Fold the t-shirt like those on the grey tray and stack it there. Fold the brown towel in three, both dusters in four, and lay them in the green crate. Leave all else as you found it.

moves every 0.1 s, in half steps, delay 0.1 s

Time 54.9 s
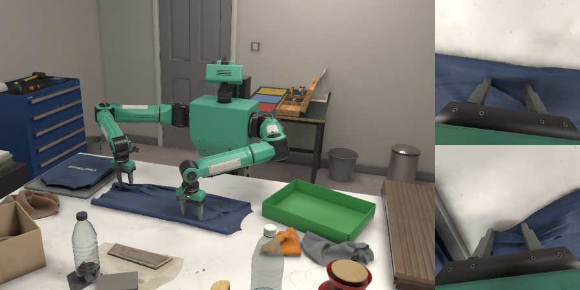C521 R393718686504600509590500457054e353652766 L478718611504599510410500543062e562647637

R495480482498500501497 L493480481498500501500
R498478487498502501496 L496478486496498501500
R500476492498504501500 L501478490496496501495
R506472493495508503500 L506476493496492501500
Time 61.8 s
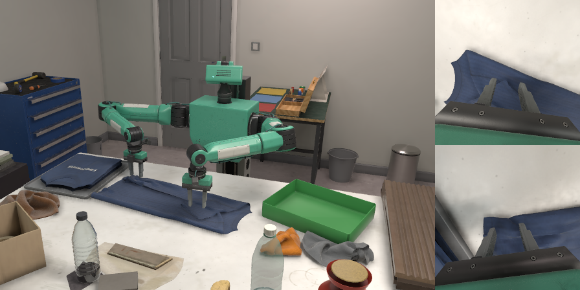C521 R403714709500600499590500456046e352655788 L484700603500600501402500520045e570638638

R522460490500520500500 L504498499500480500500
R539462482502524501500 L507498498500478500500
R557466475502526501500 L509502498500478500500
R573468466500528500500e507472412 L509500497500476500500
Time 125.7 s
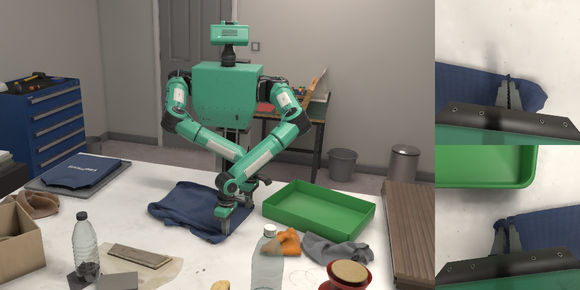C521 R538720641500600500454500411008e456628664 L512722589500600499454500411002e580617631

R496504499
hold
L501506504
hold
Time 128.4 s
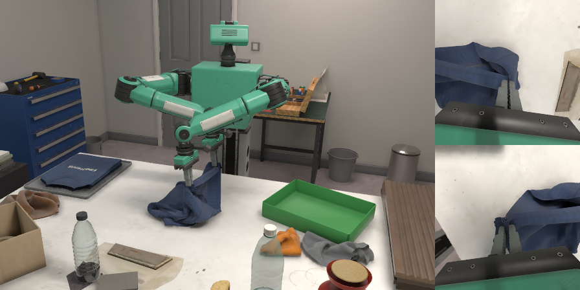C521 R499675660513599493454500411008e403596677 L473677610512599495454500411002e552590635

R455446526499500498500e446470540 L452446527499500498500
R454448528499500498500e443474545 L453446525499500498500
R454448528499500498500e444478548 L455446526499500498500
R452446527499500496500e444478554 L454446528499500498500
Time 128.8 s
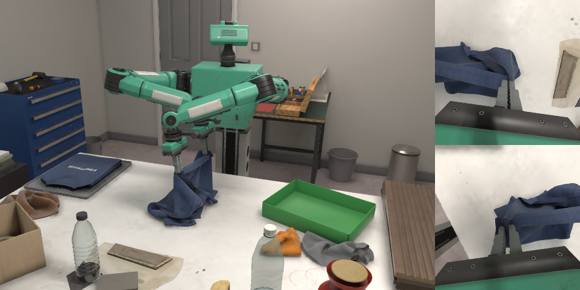C521 R488664666516598491454500411008e390590687 L462665616514599494454500411002e543585638

R453446525 L452448527497500497500
R455446526499500498500 L452448527497500497500
R457448527499500498500 L455450526499500498500
R457452525499500498500 L457450525499500498500
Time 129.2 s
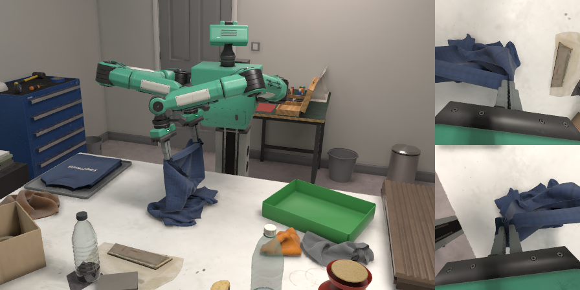C521 R477652671519598490454500411008e378585700 L451654621516598492454500411002e532581644

R460454523499500498500 L459452525499500498500
R464456523499500498500 L464456523499500498500
R466460521499500498500 L467460519
R472466517 L472466517498500499500
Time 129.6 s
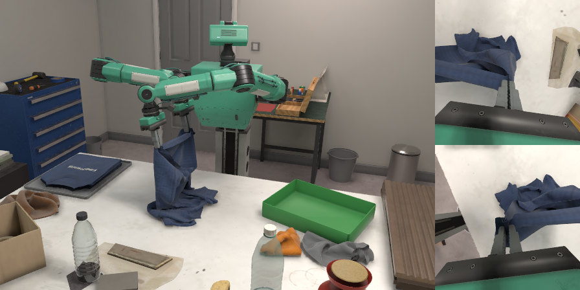C521 R468642676521597489454500411008e369584713 L442644626518598491454500411002e523578650

R479472515501500498500 L479472515
R484478510 L484478512
R489484507e489496522 L489484509501500498500
R496492505
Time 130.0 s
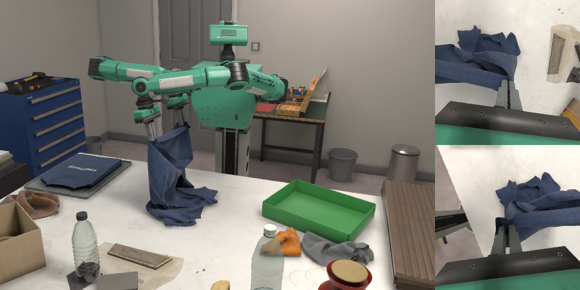C521 R463638678522597489454500411008e366583720 L437639628519598491454500411002e518577653

hold
R504498501
hold
hold
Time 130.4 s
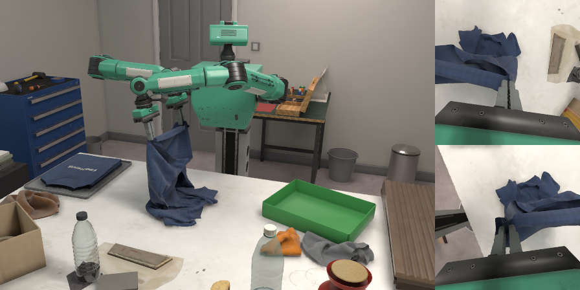C521 R463638678522597489454501411008e366583720 L437639628519598491454501411002e518577654

hold
R504498501 L504498501
R506498502 L506498500
hold
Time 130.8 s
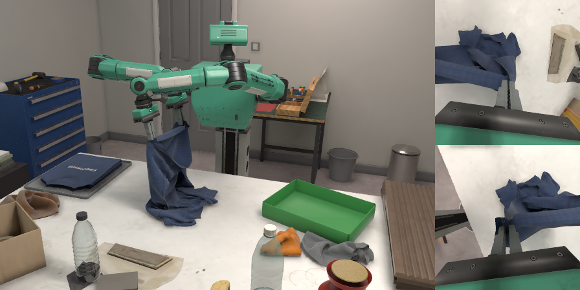C521 R463638678522597489454501411008e366583720 L437639628519598491454501411002e518577653

R506498502 L506498502
hold
hold
hold
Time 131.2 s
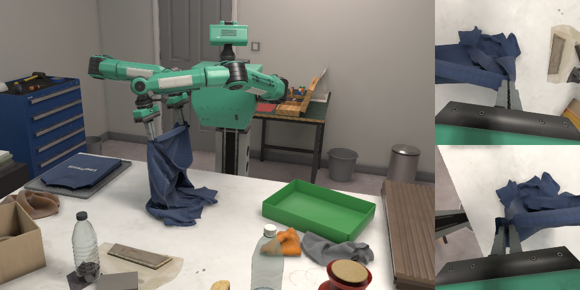C521 R464638678522597489454501411008e366583720 L438639628519598491455501411002e518577653

hold
hold
hold
hold
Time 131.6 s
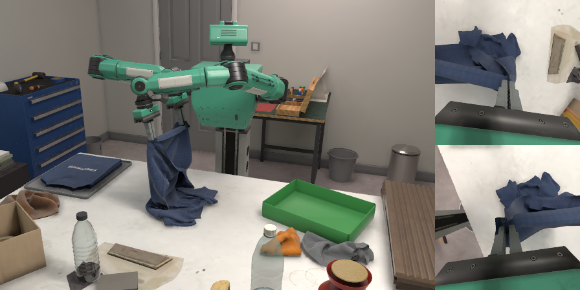C521 R464638678522597489454501411008e366583720 L438639628519598491454501411002e518577653

hold
hold
hold
hold
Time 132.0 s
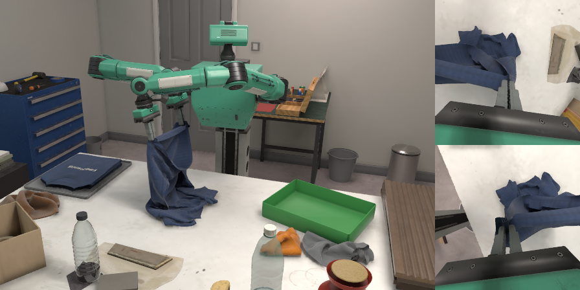C521 R464638678522597489454501411008e366583720 L438639628519598491454501411002e518577653

hold
hold
hold
hold
R504498501
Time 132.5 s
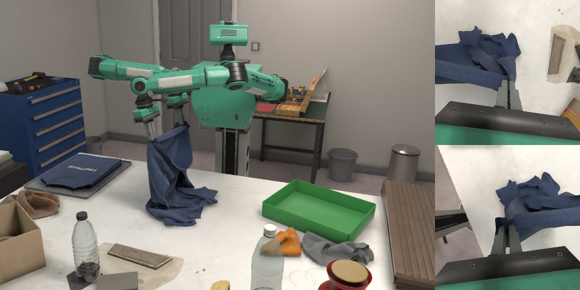C521 R464638678522597489454501411008e366583720 L438639628519598491454501411002e518577653

R506498500 L508498500 B500499499
R509498498 L513498498 B500499497
R513498498498498499500 L518496497500498500500 B500498495
R518498497 L521496494 B501497493
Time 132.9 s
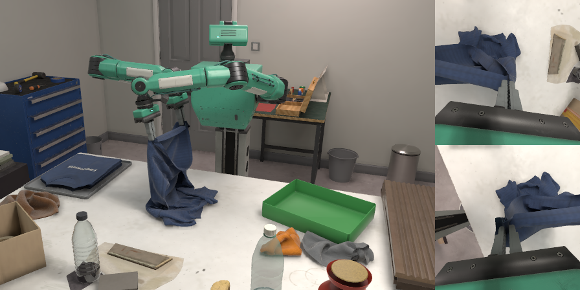C521 R464638678522597489454500411008e366583720 L438639628519598491454501411002e519576652

R520498496500496500500 L526498491500496500500 B501496492
R521500492 L530500490500496500500 B500496491
R526500491500496500500 L534498489500496500500e524490489 B500495489
R530498492500494500500 L539496489500494500500 B501494488
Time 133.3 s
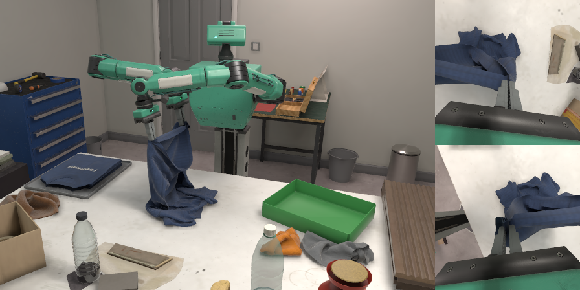C521 R464638678522597489454500411008e366582719 L438639628519598491454501411002e519574650

R531498493500494500500 L541496487500494500500 B501493487
R533498489500494500500 L545498482500494500500 B501493485
R537498488500494500500 L549498481500494500500 B501492483
R541498487500494500500e528488462 L552498480500494500500 B501492482
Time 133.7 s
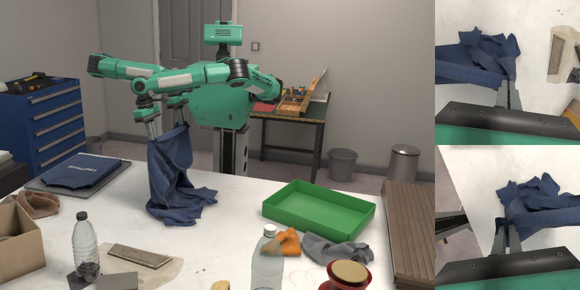C521 R464638678522597489454501411008e366581719 L438639628519598491454500411002e520572646

R542498485498494499500 L556498481500492500500 B501492482
R544498486498492501500 L558496480500492500500 B501491481
R546498485500492500500 L561498477500492500500 B501490480
R547498483500492500500 L563498477500492500500 B501490478
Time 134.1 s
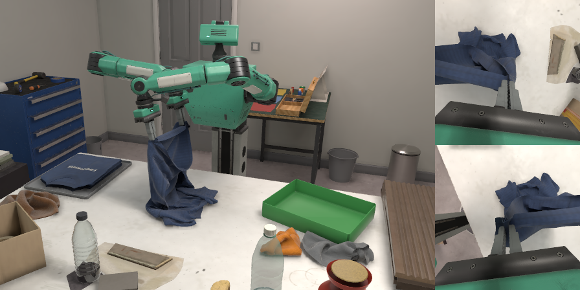C521 R464638678522597489454500411008e366578719 L438639628519598491454500411002e520570641

R549498483500492500500 L563498477500490500500 B501490478
R551498484500490500500 L568498475500490500500 B501489477
R551498482500490500500 L571498473500492500500e557490484 B501489477
R551498482498492499500 L568496475500490500500 B501489477
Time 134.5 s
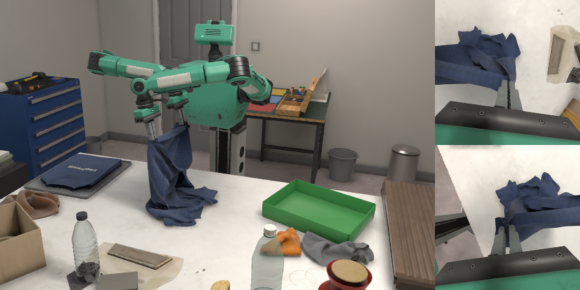C521 R464638678522597489454501411008e367578720 L438639628519598491454500411002e520568637

R553498483498492499500e540494458 L568496475500490500500 B501489476
R553498483500490500500 L570498475500490500500 B501489476
R553498483500490500500 L568498475500490500500 B501489476
R553498483500490500500 L571498473500490500500 B501489476
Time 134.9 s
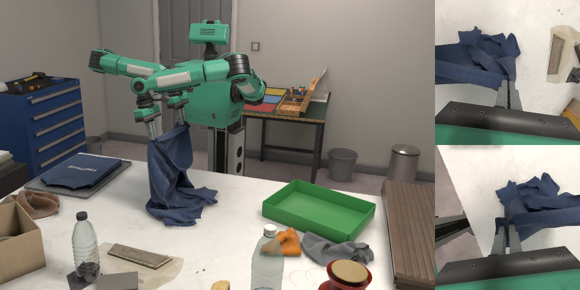C521 R465638678522597489454500411008e368576722 L438639628518598491455500411002e520566634

R551498482500490500500 L571498473501490498500 B502489476
R549498483498492499500 L568498475501492498500 B502489477
R549498483498492499500 L564498475500492500500e557498492 B501489477
R549498483500492500500 L563498477500490500500 B501489477
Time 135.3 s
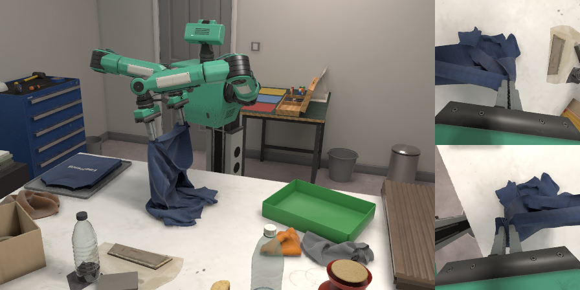C521 R464638678522597489454500411008e369576724 L438639628519598491454500411002e520566631

R550498486500490500500 L565496480498490499500 B501489477
R546498485498492499500 L561496479498492499500 B501490479
R542498485498492499500e536498471 L559498478500492500500 B501490480
R541498487500492500500 L556500479501492498500 B501491480
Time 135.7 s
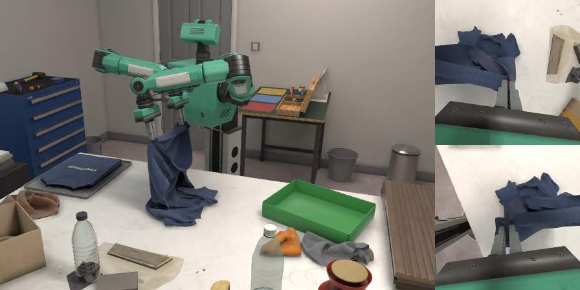C521 R464638678522597489454500411008e370576727 L438639628518598491455500411002e520567630

R539498487500492500500 L552498480501492498500 B501491481
R537498488500494500500 L547498483500494500500 B501492483
R534498491500494500500 L544496484500494500500 B501492484
R532498491498494499500 L544496486500494500500e537500501 B501493485
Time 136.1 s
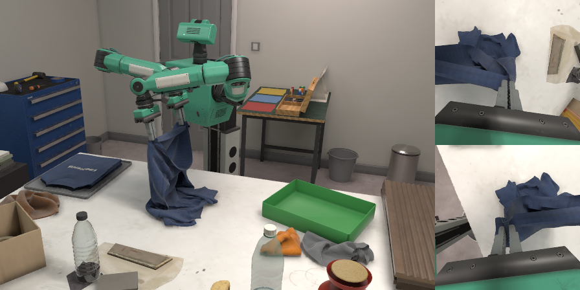C521 R464638678522597489454500411008e372577730 L438639628519598491454501411002e520568629

R528498492498496499500 L539498487498494499500 B501494486
R525498495500496500500 L533498489498496499500 B500494487
R523498494500496500500 L530498490500496500500 B500495489
R520498496500496500500 L527498493500496500500 B501496491
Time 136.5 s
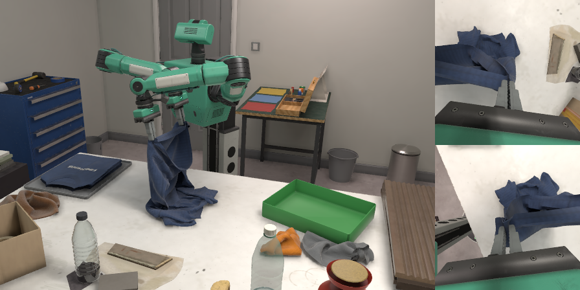C521 R464638678522597489454500411008e373577732 L438639628519598491454500411002e520569629

R518498497 L523498494500496500500 B501496492
R513498498500498500500 L516498494 B500497493
R509496498 L511496499 B500498495
R506498502498498499500 L508496500
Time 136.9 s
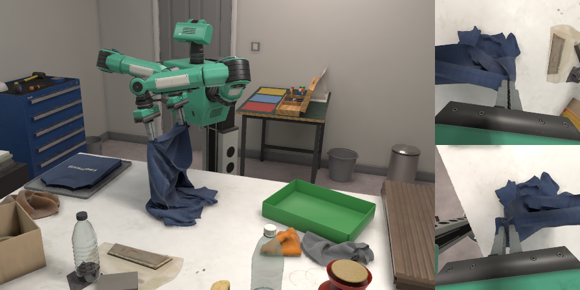C521 R464638678522597489453500411008e373578734 L438639628519598491454500411002e519569629

R503498503 L506498502500498500500 B500499499
R501498502500500500500
hold
hold
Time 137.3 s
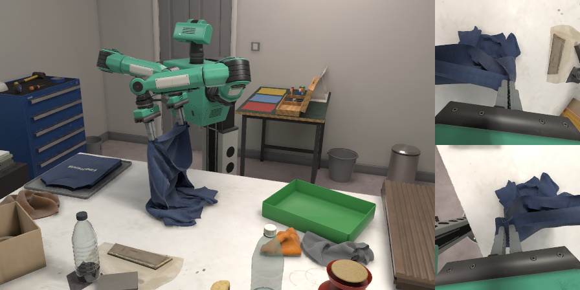C521 R464638678522597489454500411008e373578734 L438639628519598491454500411002e519570629

hold
hold
R494504507 L494504507
R486512512 L486510511
R474518517499500498500 L476518516499500498500
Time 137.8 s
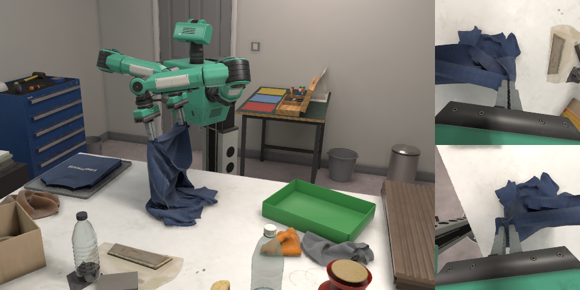C521 R463639679522597489454500411008e372578735 L437641629519598491455500411002e518570629

R467524519497500495500 L467524519
R460534523 L460532523499500498500
R457538527499500498500 L457536527497500497500
R454542528497500495500 L454540528497500497500
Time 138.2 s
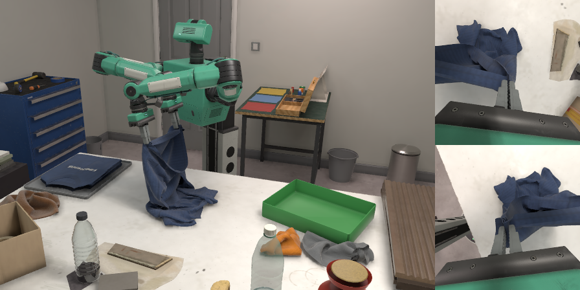C521 R455645683524596487454500411008e362583740 L429647633521597490455501411002e506571629

R451546531497500495500 L452544529499500498500
R448548533499500496500 L449546531499500498500e422514508
R449548531499502496500 L448546528497500495500
R450548529497500495500 L450546529
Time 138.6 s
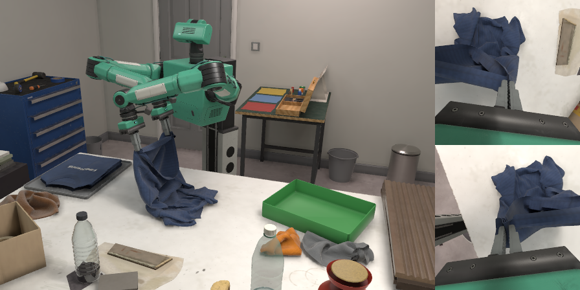C521 R444656689528595486454501411008e351591749 L419657638524596488455500411002e490574630

R450548529497500497500 L452548529499500498500
R452548529497500497500 L452548527497500497500
R453548530497500495500 L452548527497500497500
R452550529497500495500e465536554 L452548527499500498500
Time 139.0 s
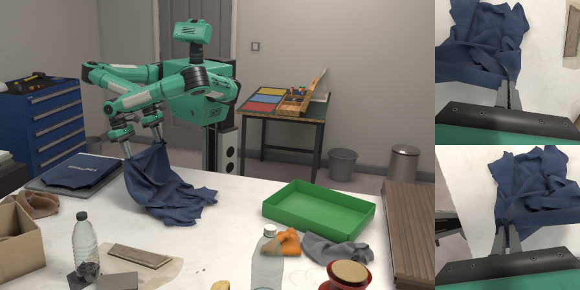C521 R433667695531594484454500411008e342600761 L407668644527595487455500411002e475580633

R452550527497500495500 L452548527499500498500
R454550528497502495500 L452548527497502495500
R455550526497502495500 L455550526497502495500
R455550526497500495500 L455550526497500497500
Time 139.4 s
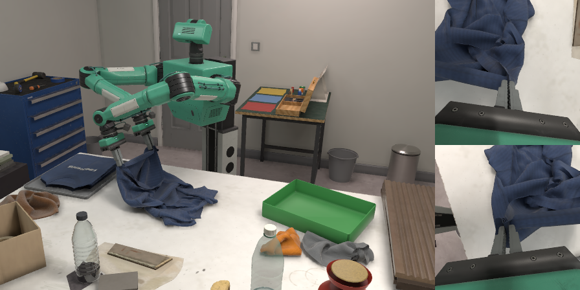C521 R422678700535592482454500411008e336608773 L396679650530594485454501411002e461589639

R457550527497500495500 L455550524497500497500
R457550525497500495500 L457550525497500497500e438544540
R457552525497500495500 L459552525497500497500e441544543
R457552525497500495500 L458552523497500497500
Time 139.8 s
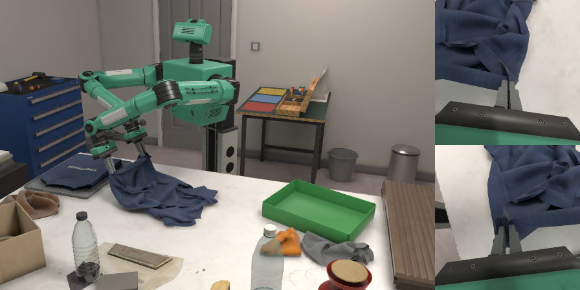C521 R412690706539590480454500411008e332617786 L386691655533593483455500411002e448598647

R460550523497500495500e492528548 L458552523499500496500
R461552524497500495500e495528544 L462552522499500496500
R463550520497502495500e496526541 L465550521497500497500
R467546519e498526535 L468546517
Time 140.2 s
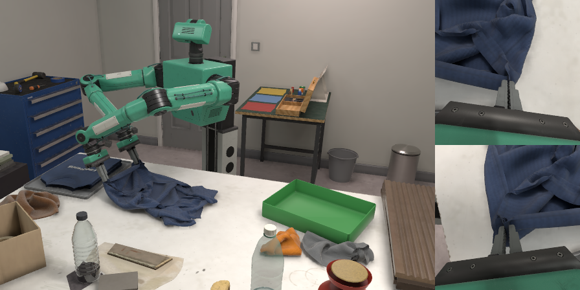C521 R403702711543588478454500411008e330623797 L377703660537591482455501411002e437610658

R470542516499500498500e499526531 L470544516499502498500
R475538515499500498500e501524525 L477538514e475560543
R480532513499500498500e502518520 L481532513498500499500e481558534
R487524509 L487524509498500499500e486548531
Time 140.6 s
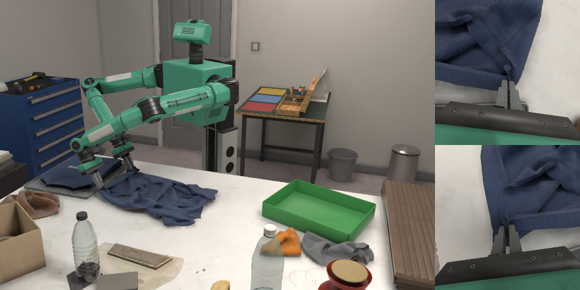C521 R396711714545586477454500411008e330627803 L370713664539590481454501411002e432622666

R492516506498500499500 L492516506498500499500e487528529
L498506501e492514519
L502500501
hold
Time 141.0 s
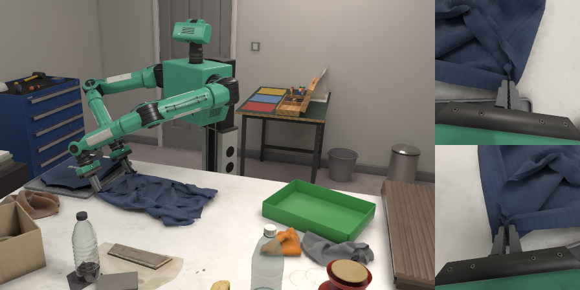C521 R394714715546586476454500411008e330629804 L368716665539590480455500411002e430625669

hold
R502500501
hold
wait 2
R504498501500500500510 L502498499500500500512
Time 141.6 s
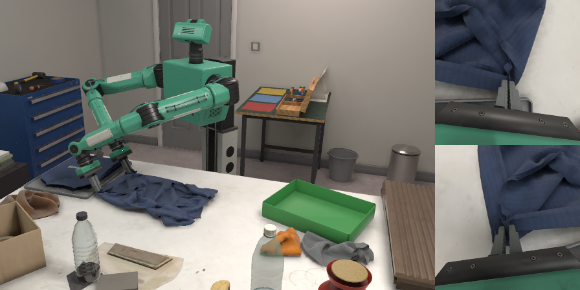C521 R394715715546586476454500411008e330629804 L368716665539590480455500411002e430625669

R505498504500500500506 L501498496
R507498506500500500510 L500498494500500500526
R506498508 L500498494
R506498508500500500518 L500498492500500500514
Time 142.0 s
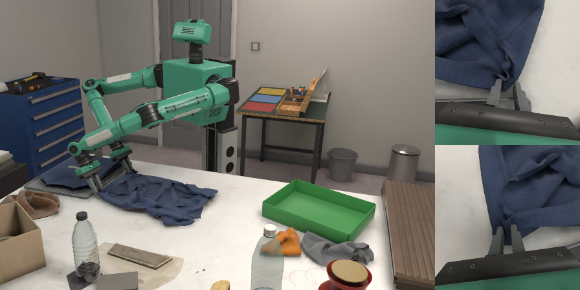C521 R394715716546586476454500411028e330629805 L367716664539590480455500411028e430625670

R506498508 L500498492
R506498508 L498496493
R500488508503500505500 L494488498501500502500
R493476508504500507500 L491476503504500507500
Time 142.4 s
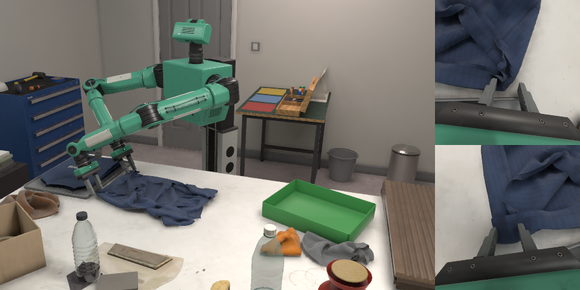C521 R395714718546586476454500411042e330628806 L366716662540590480455500411043e430626671

R491462508507500512500 L490462505505500512500
R493452508509500517503 L490448505506500514500
R501442504511500520503 L498440499507500517500
R513434498511500520500e498444460 L511432493509500517500
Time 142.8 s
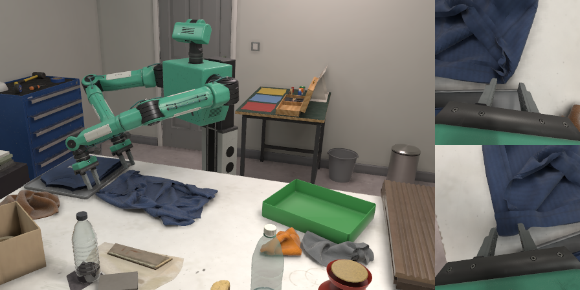C521 R393704720534592482454500411045e329619804 L363705663530594485454500411043e433616663

R528430490512500522500 L525430485511500518500
R538428484514498523500 L535428479511500520500
R545432482512498522500 L542432473511500520500
R551440482512500522500 L546436472509500517500
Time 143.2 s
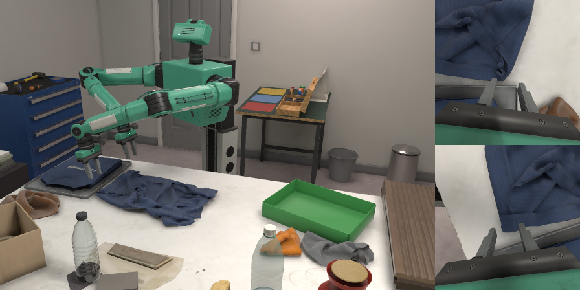C521 R399690717520597490454500411045e331606788 L369692659517598491454500411043e448603646

R554450481509500519500 L550448471508500515500
R556456479506500514500 L551456469507500511500e568468456
R561462477505500510500 L557462465506500508500
R566466474505500510500 L561466462504500507500
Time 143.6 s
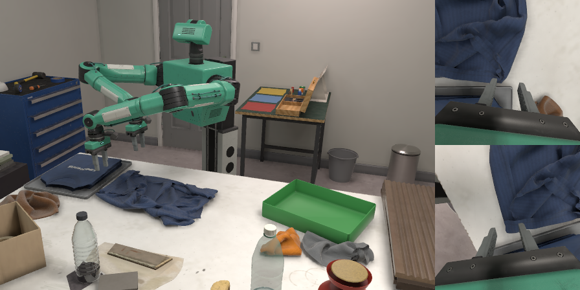C521 R411679713507600496454500411045e338597769 L379681652507600497454500411043e465595635

R568472475505500510500 L561472462504500507500
R564478475504500507500e549480427 L558476465503500505500
R551486482503500505500e539486445 L548486473501500502500
R535490488501500502500e527492464 L532492483501498502500
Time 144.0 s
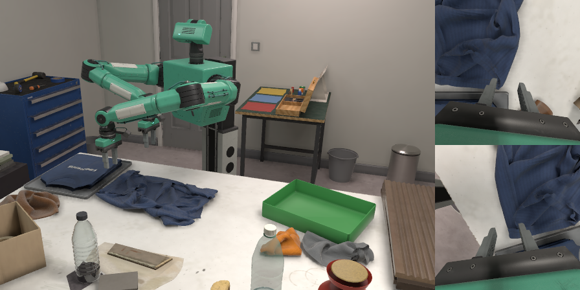C521 R425674707501600500454500411045e349593752 L392675644501600499454500411043e481592628

R516496496 L514494494
L502496501500500500500
hold
hold
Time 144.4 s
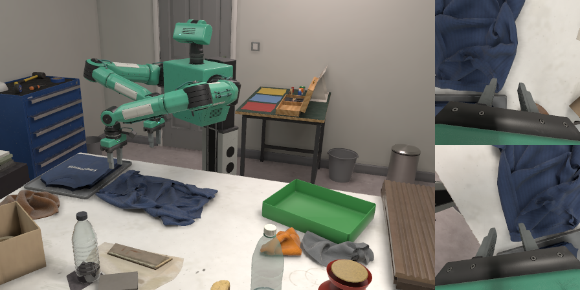C521 R428674706500600500454500411045e351592750 L395675642500600500455500411043e483592627

hold
hold
hold
L499498504
